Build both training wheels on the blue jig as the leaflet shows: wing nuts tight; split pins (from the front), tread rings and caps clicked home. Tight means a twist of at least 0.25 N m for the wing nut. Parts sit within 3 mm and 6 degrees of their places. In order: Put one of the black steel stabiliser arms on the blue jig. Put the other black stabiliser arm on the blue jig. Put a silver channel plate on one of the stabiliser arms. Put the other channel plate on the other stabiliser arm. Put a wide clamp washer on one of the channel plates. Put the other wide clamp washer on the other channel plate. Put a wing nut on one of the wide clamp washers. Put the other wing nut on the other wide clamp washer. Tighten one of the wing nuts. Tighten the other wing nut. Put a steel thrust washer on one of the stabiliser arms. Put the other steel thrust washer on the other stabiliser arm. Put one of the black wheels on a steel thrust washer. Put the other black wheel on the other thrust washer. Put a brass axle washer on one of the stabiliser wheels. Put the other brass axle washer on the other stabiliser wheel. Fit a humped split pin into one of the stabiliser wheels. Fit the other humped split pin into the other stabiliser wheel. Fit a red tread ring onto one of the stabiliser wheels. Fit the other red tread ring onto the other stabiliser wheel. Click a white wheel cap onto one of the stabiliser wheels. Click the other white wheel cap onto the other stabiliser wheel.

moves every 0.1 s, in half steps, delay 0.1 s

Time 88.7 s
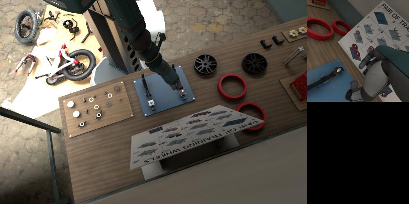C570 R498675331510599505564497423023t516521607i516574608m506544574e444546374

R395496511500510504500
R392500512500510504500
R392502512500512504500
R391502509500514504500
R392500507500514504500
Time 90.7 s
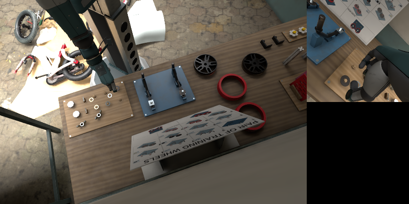C570 R435692338504600501539500408023t516521607i516574608m506544574e422550355

R501552498
R500538500500500500500
R499528502
hold
R500504500
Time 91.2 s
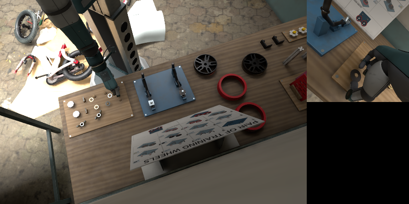C570 R436703338504600502539500408023t516521607i516574608m506544574e424563351

R500500500
Rt501505500i501495500
hold
Ri500495500
Rt500502500i500495500
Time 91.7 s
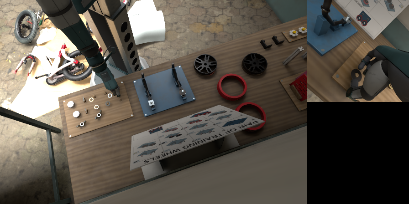C570 R436703338504600502539500408017t517525607i517569608m506544574e425564350

Ri501495500
Rt500502500i501495500
Rt500499499i500499499
Rt500502498i500498498m500500498
Ri500497498m500500497
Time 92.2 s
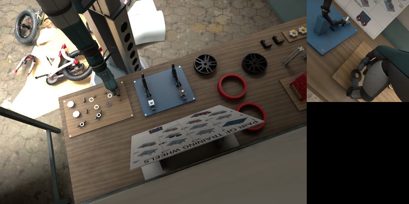C570 R436703338504600502539500408015t517525606i518565608m506544574e425563350

Rt500504499i500496499m500500497
Ri501495499m500500497
Rt500504499i501494498m500500497
Rt500505498m500500497
R500490500m500500497
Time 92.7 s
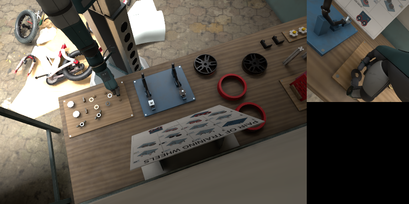C570 R436703338504600502539500408014t518526607i517565608m506544569e425563350

R500468500
R518462492500496500500m500500497
R548474477500490500500
R575486462500486500500m500500497
R584488458500486500500
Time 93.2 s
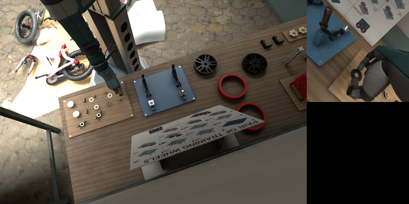C570 R442697334504600502543500410013t518527607i517565608m507544565e426557353

R585488461500488500500
R583488460500488500500
R583488460500490500500
R585488461500490500500
R584492463500490500500
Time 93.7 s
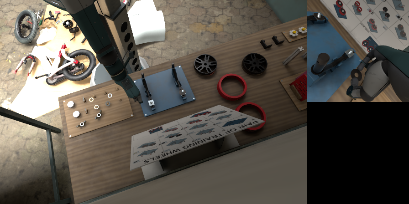C570 R464694323503600503552501415013t518527607i517565608m507544564e433555358

R581496464498492499500
R562500473499494497500
R530500487
hold
hold
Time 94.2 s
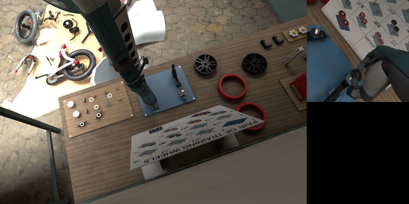C570 R478694316504600503557500418013t518527607i517565608m507544564e438559361

hold
R499502502502512489500
R496504502504522481500
R495506501504518486500
R497508501
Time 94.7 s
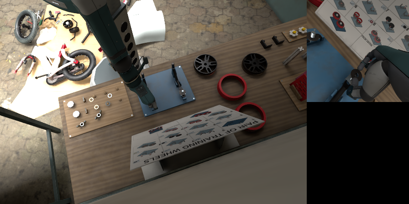C570 R478694317512599503549497413013t518527607i517565608m507544564e438559360

R500510500
R500512500
R500516500
R497518501t500503498i501495498m500501500
R499512502t500501499i500498499
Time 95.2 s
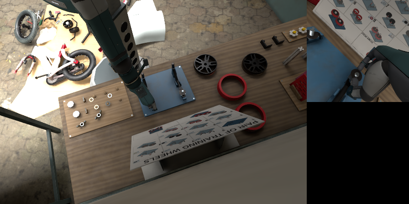C570 R478698317513599504547497412013t518527607i517565608m507544563e438562359

R500504500t500499500i500501500m500499500
Rt499496500i499503500m500499500
Rt499494501i499506500
Rt499495500i499507500m500500505
Rm500500506
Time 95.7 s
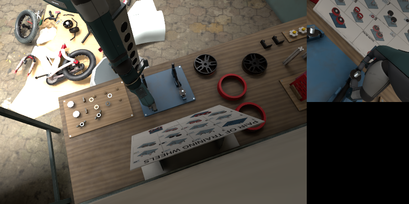C570 R478699317513599503547497412020t517522607i517570608m507544564e438564359

Rm500499507
Rm500500506
hold
hold
R500480500m500500501
